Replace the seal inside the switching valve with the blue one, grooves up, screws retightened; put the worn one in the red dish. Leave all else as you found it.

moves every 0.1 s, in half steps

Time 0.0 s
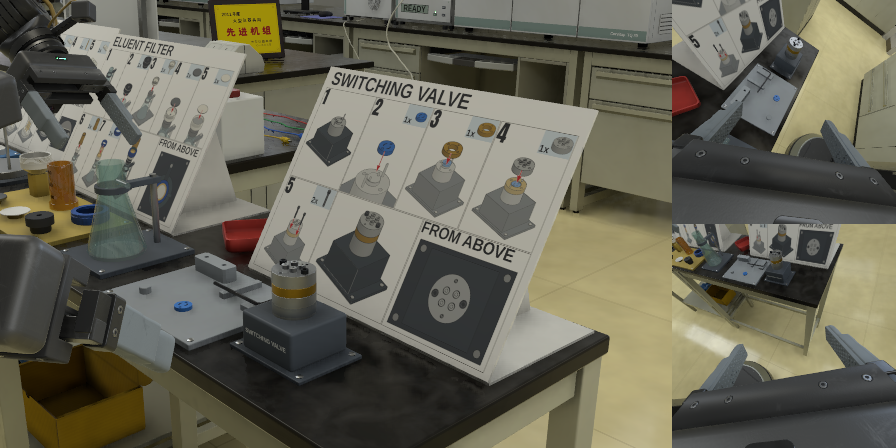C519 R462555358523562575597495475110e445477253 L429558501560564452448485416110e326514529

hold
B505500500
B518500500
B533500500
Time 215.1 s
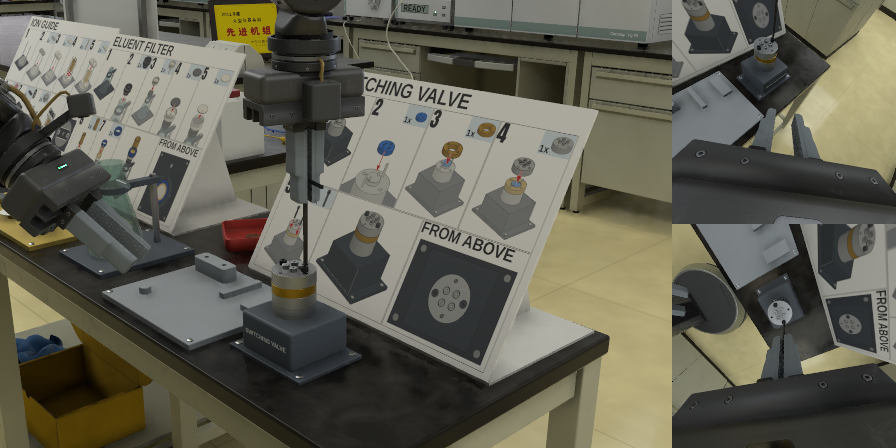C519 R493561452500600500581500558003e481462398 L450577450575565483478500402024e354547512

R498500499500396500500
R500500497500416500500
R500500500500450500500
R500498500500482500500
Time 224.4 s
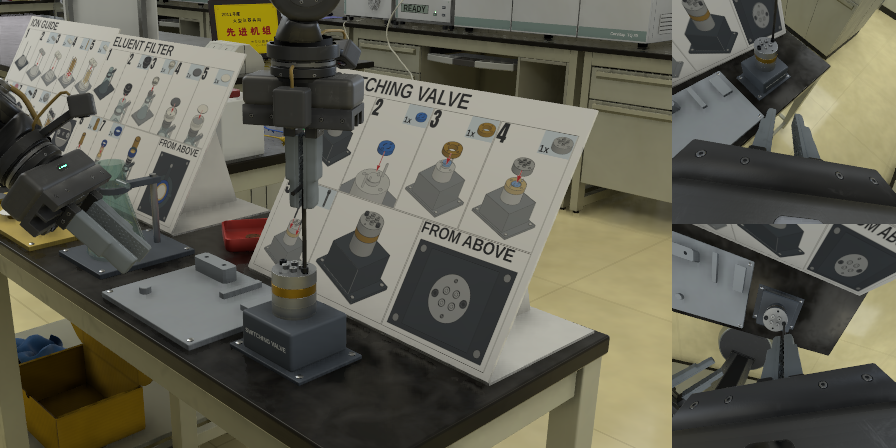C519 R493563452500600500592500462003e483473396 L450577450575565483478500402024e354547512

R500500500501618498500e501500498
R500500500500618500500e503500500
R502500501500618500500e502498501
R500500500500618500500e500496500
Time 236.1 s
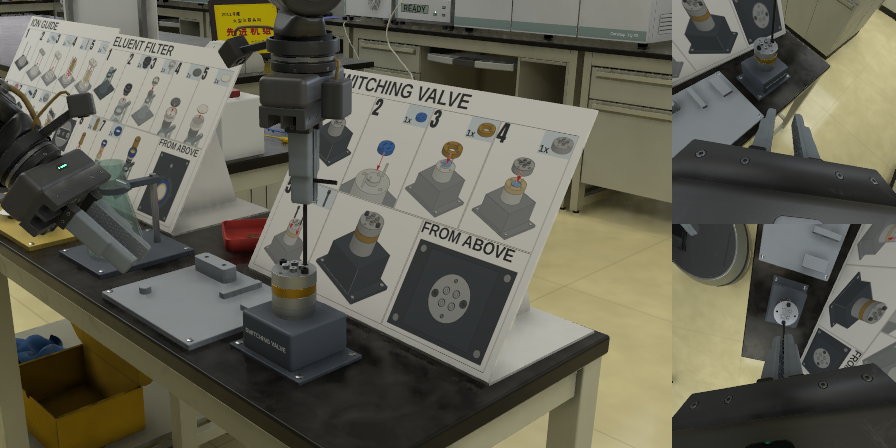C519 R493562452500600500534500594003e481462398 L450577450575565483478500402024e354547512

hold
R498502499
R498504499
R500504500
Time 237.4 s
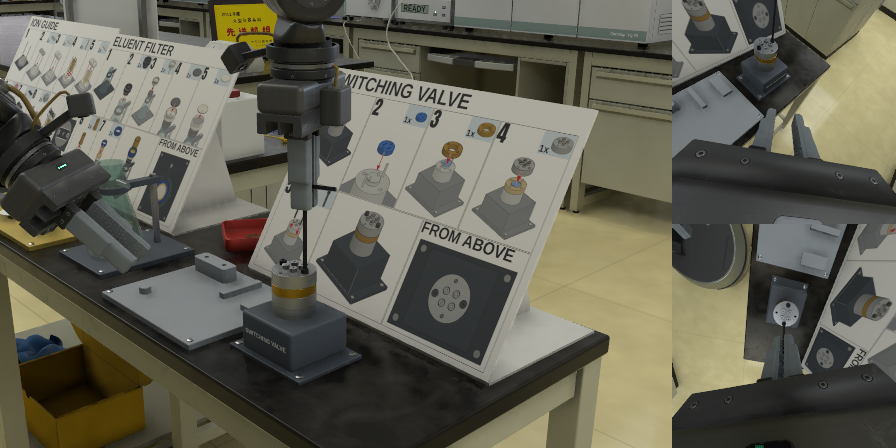C519 R493563452500600500541500591003e481463398 L450577450575565483478500402024e354547512

R500502500500592500500
R502500501502614501500
R502500501502618501500
R502500501502620501500
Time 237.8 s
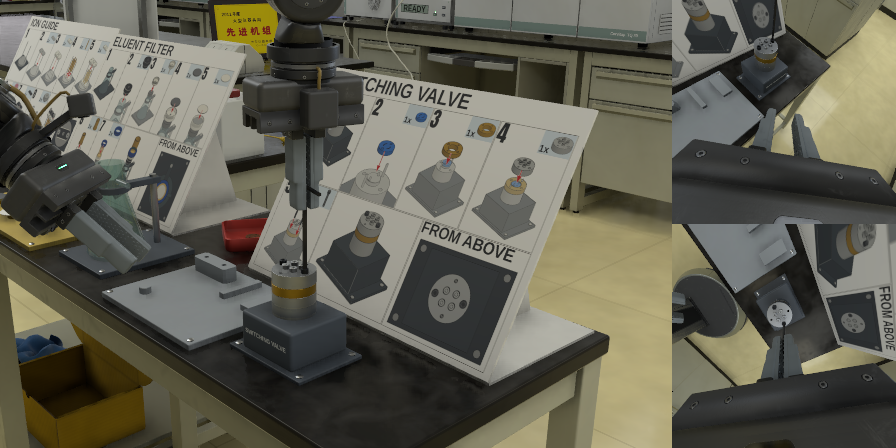C519 R493563452500600500594500535003e482468397 L450577450575565483478500402024e354547512

R500500500500618500500
R500500500501618498500
R500500500501618498500e508514493
R502500501502618501500e505502496
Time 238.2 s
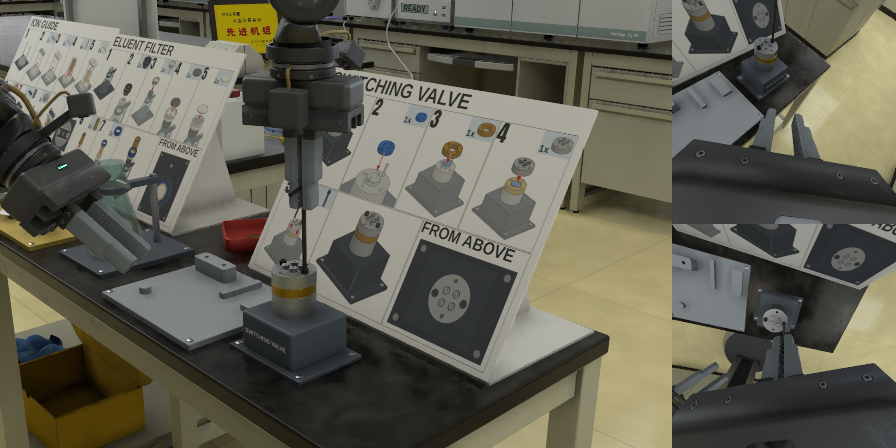C519 R493563452500600500589500455003e484473395 L450577450575565483478500402024e354547512

R502500501502618501500e501498498
R500500500500618500500e501502498
R500500500500618497500e500496500
R500500500500618500500e498500499
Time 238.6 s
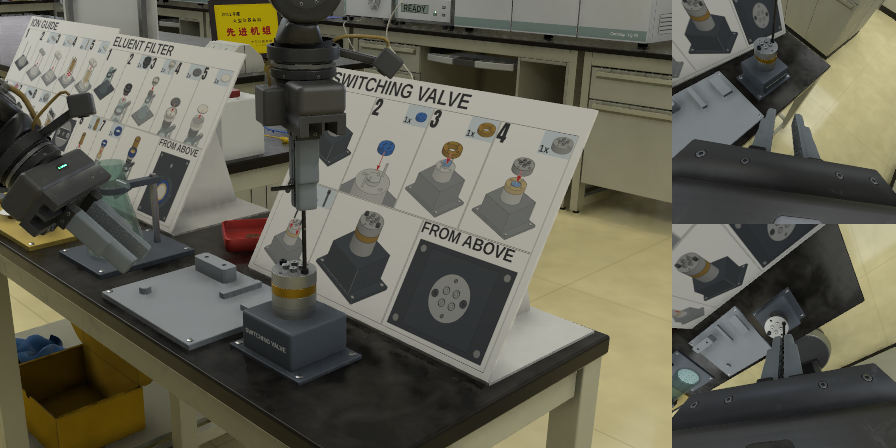C519 R493563452500600500526500404003e484473395 L450577450575565483478500402024e354547512

R502500501500618500500e499500502
R502500501500618500500e499500502
R500500500500618500500e497498500
R500500500501618498500e501502496
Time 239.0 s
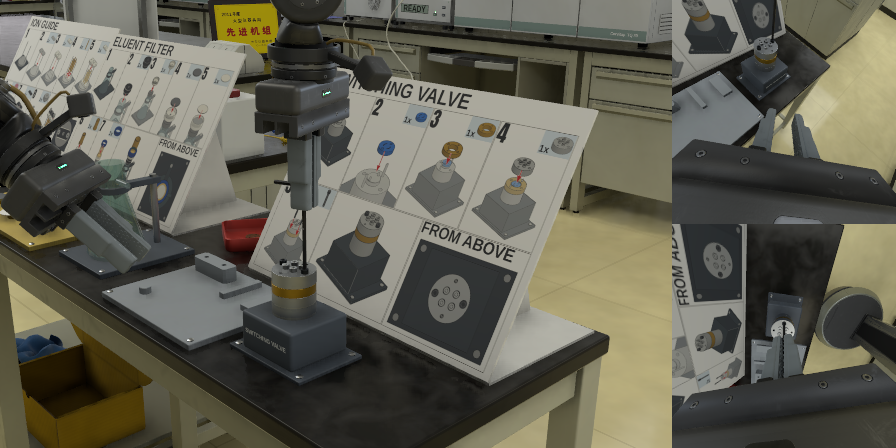C519 R493563452500600500446500416003e484473396 L450577450575565483478500402024e354547511

R500500500500618500500e501500498
R500500500500620500500e496496502
R500500500500618500500
R500500500500618500500e498502499
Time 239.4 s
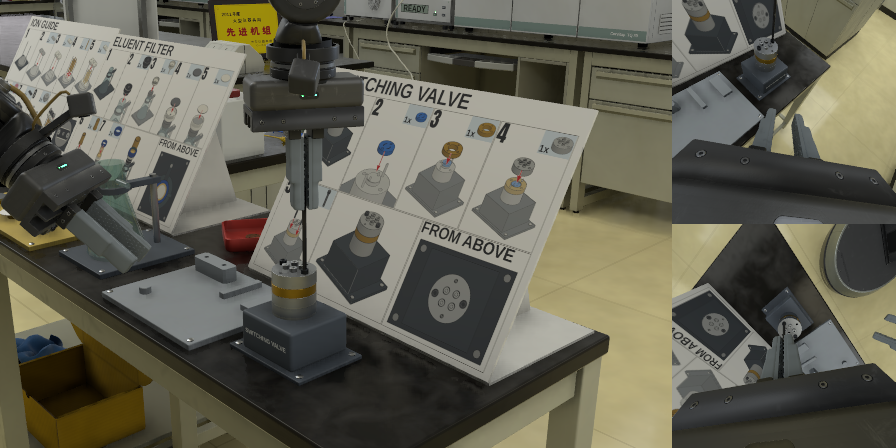C519 R493563452500600500401500483003e484473395 L450577450575565483478500402024e354547512

R500500500500618500500e499498502
R500500500500618500500e499498502
R500500500500610500500e500496500
R500500500500572500500
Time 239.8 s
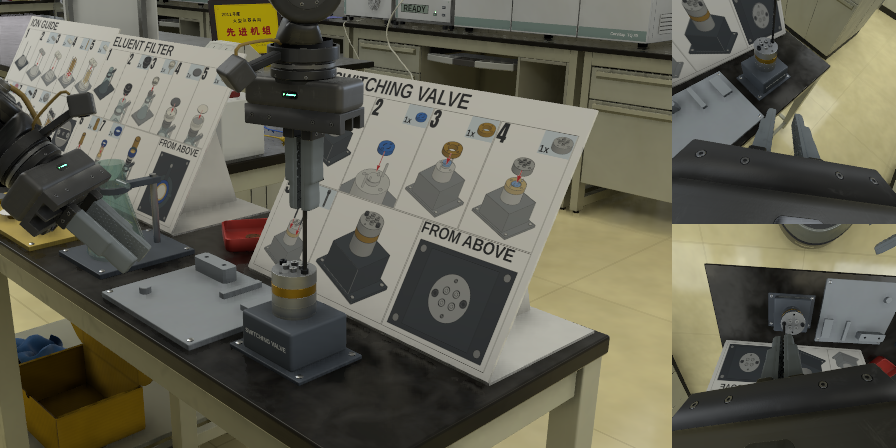C519 R493563452500600500419500558003e484473396 L450577450575565483478500402024e354547512

hold
R500500500500506500500
hold
hold
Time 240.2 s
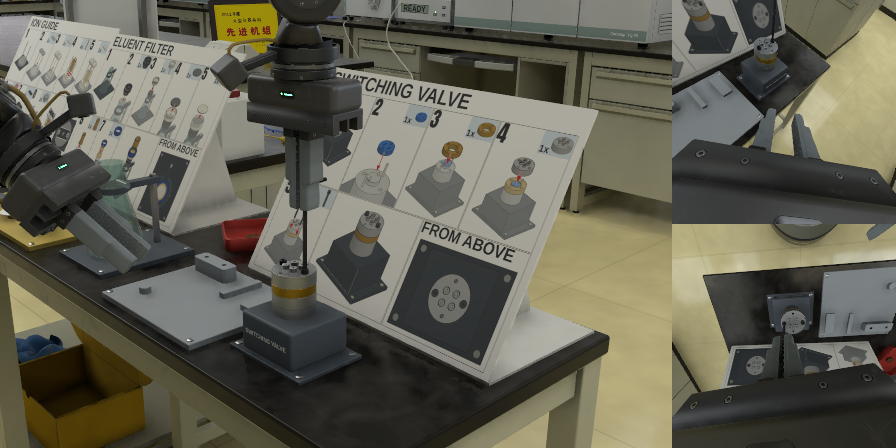C519 R493563452500600500422500562003e484473396 L450577450575565483478500402024e354547512

R500500500500488500500
R500498500500476500500
R500494500500478500500
R499486502 L502498501
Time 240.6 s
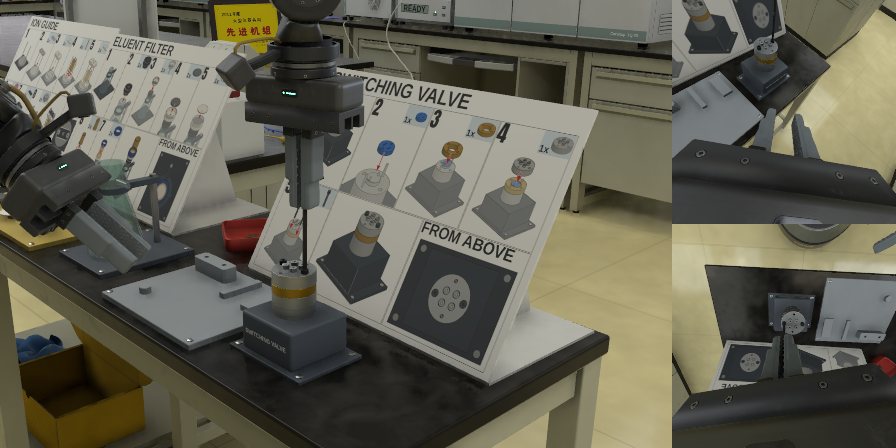C519 R493563452500600500415500553003e483472396 L450577450575565483478500402024e354547512

R493476502505500504500 L503490510495508494500
R485470506508506509500 L506480522491516486500
R472474514515510517500 L509470534487524480500
R459486521519512525500 L512464537487528477500
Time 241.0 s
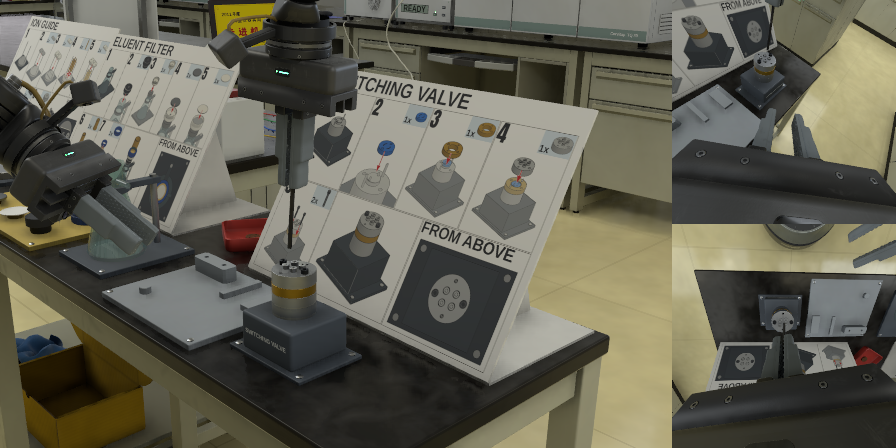C519 R489558454493599508418490556003e486470392 L452573455578555470466497406024e349543517

R452494524524514528500 L512462540485530476500
R453494522525516529500e530528447 L512464540485530476500
R453492522525516529500 L512462540484530475500
R452490524525514529500 L511462539484530475500
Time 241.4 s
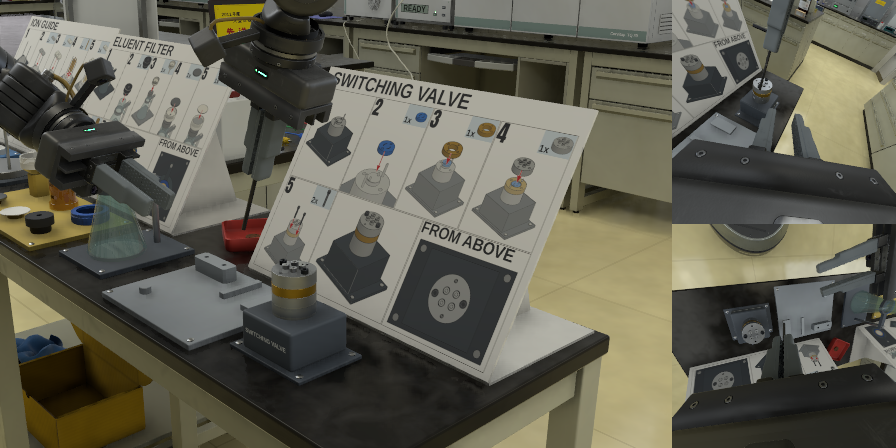C519 R479556459475593526429464560003e491475382 L454565463577538449447495416024e344536524

R452492524525514529500 L508462539484530475500
R453492525525516529500 L507462540485530476500
R455492523525516529500 L507462540485528476500
R456490522524514528500 L508462539485528476500
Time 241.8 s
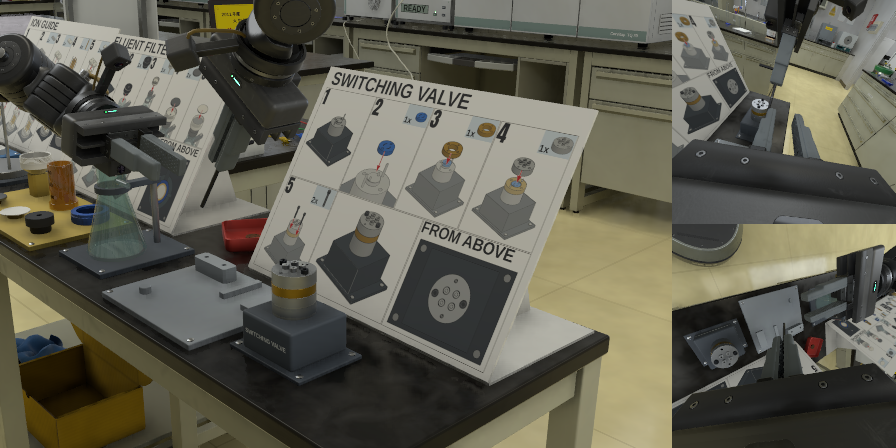C519 R469554464461580545445441559003e495486373 L456557471570519431430497429024e344531528

R461490518522512524500 L506468532487524480500
R471492515518510519500 L503476522491518486500
R483496509 L500486513493510492500
hold
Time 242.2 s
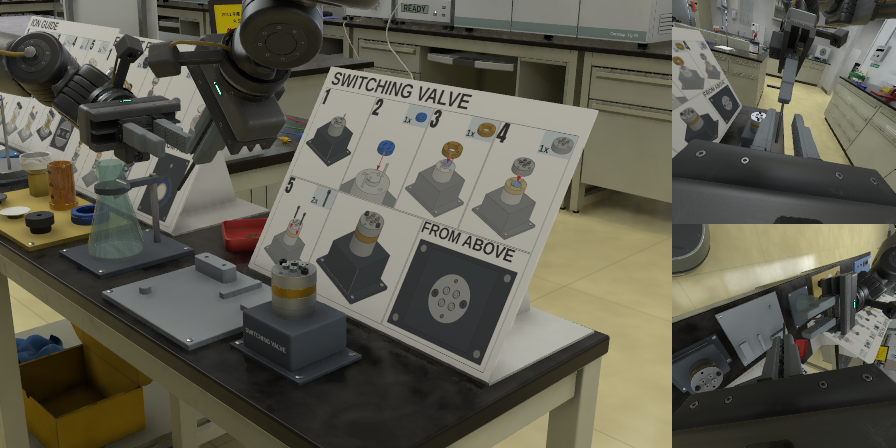C519 R464553467455571555455430555003e495495367 L456553475563509423423500437024e349529529

R497498500502500501500 L500500500
hold
hold
L506504489500500500496
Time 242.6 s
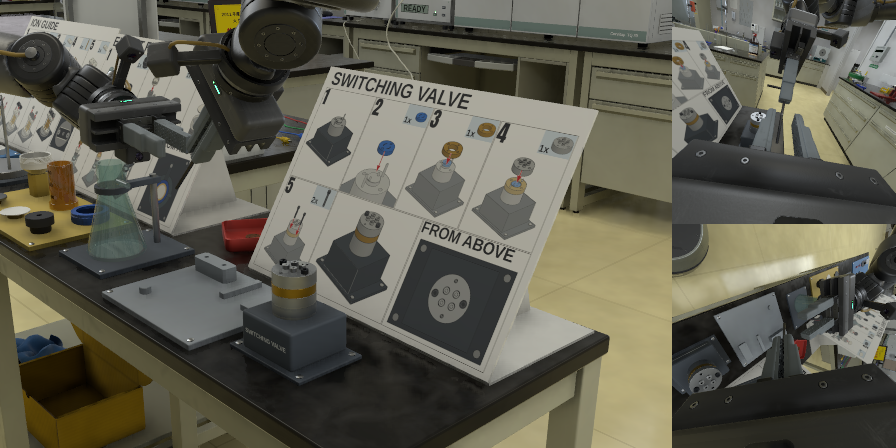C519 R464553467455570555456429555003e495495366 L457553475563509423422500437024e349529529

L515508481500500500493
L521512473
L523512473500500500495
L519510475
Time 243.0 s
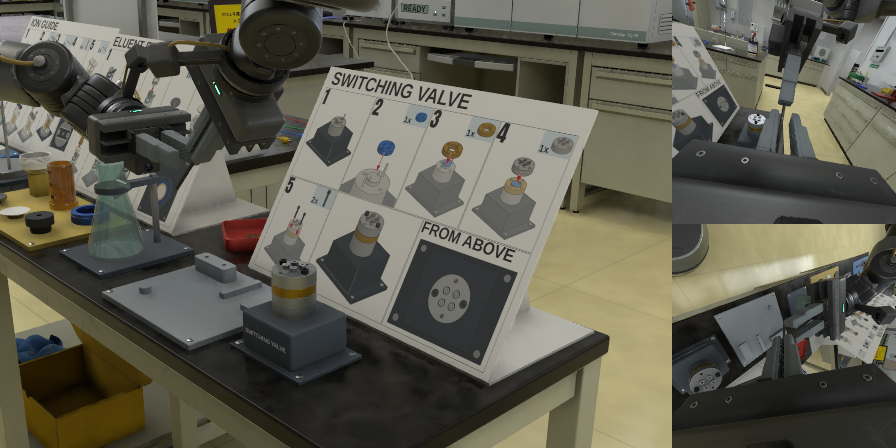C519 R464553466455571555456429555003e495495366 L461556470563509423422499437016e353531526

L513506483
R500500500 L507502490
hold
hold
L499500502500500500484
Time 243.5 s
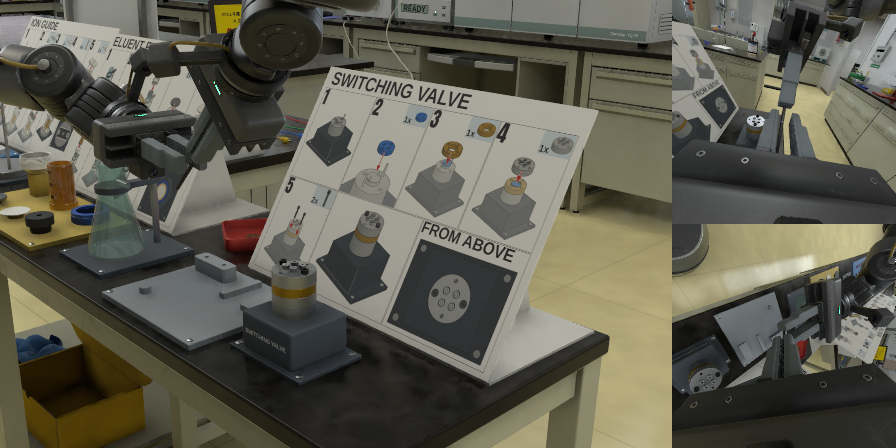C519 R464553467455571555456429555003e495495366 L462556468563509423422500437016e355532525

hold
hold
hold
hold
hold
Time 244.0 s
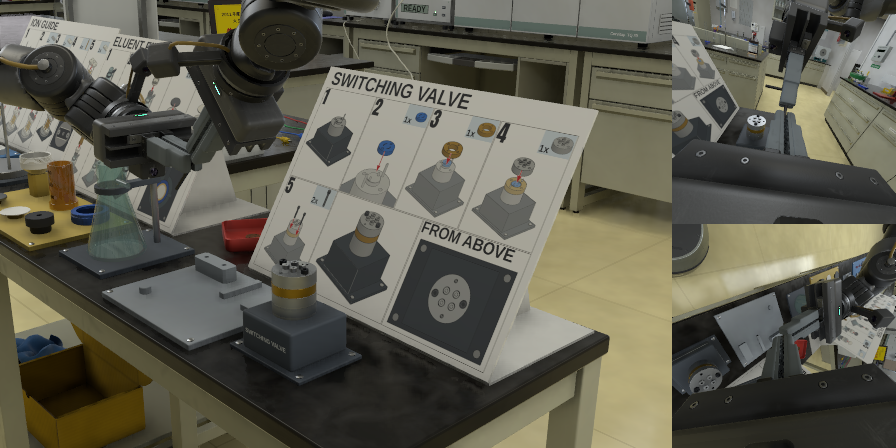C519 R464553466455571555456429555003e495495366 L462556469563509423423499437003e355532525

R500500500500500500521
hold
hold
L500500497501500498500
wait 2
L498498499
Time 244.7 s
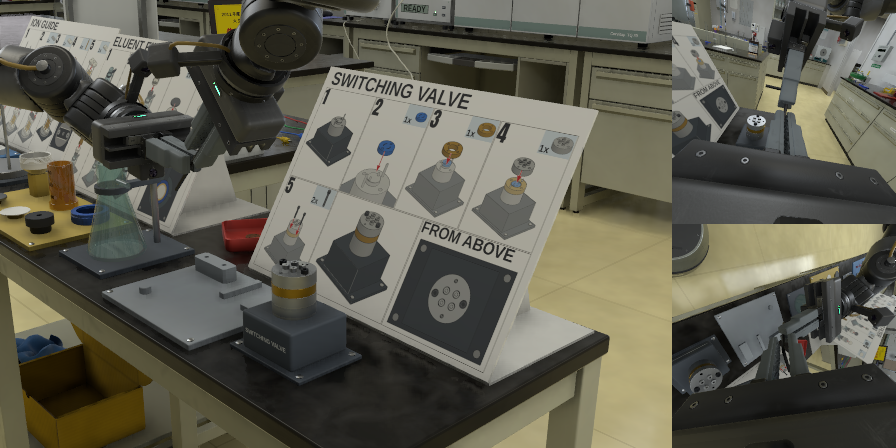C519 R464553466455571555456429555020e495495366 L462556468563509423423500437003e355532525

hold
hold
hold
R507486490
R518472476500500500513 L502502501502500501500
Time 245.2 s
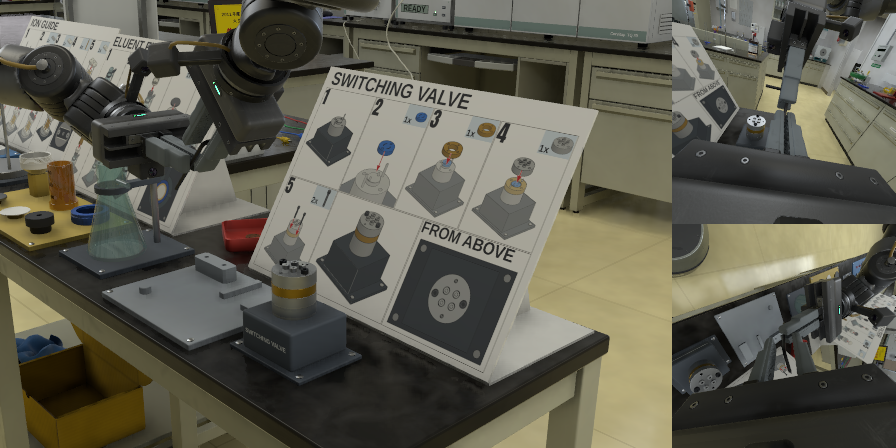C519 R464552466455571555456429555024e496495366 L462556469563509423423500437003e355532525

R532456454e518464453 L505514506510500507500
R542450432500500500540 L510530513516498515500
R548454414500500500540 L515544519524498521500
R547468405500500500540 L519552522527498523500
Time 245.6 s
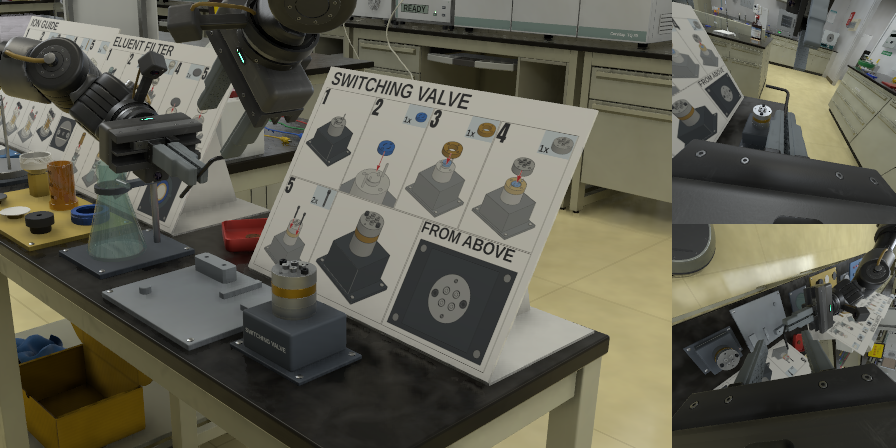C519 R472543454456571555456429555056e499488353 L464562471562522425423500436003e358529527

R541480410500500500540 L519552525531498526500
R533484424500498500540 L518554526531498526500
R523488447e500484450 L515552529531496526500
R516494467e502482471 L515554529531496526500
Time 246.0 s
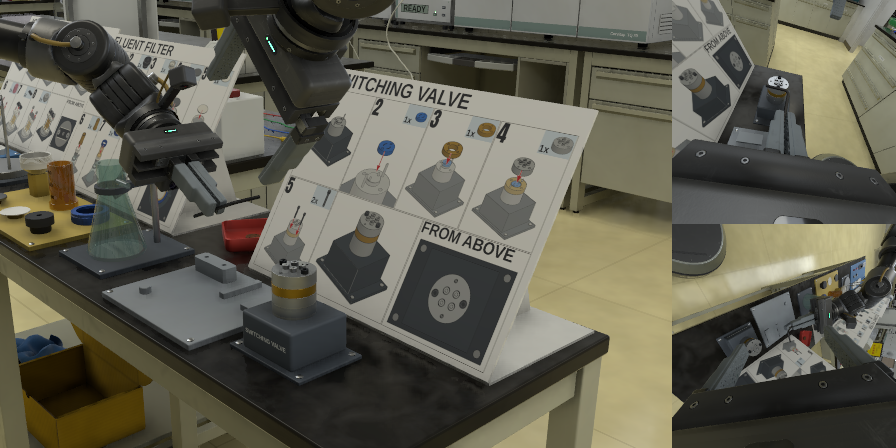C519 R479540438455570555455429554110e501486338 L467572476557547433424499435003e366523528

R507498485e501494488 L515554529532498527500
R501500496499500502500e500500497 L515558529531498526500
R500500500 L517570528531498526500
L512582524526498522500
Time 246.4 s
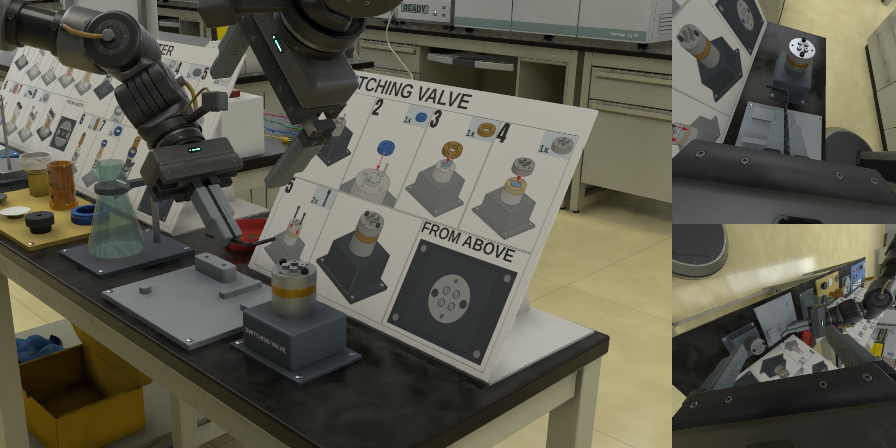C519 R480539436455570555456429555110e501484336 L471585482547570446425500433003e378518525

L508582516517498513500
L502578507508498506500
L500554500
L498532499
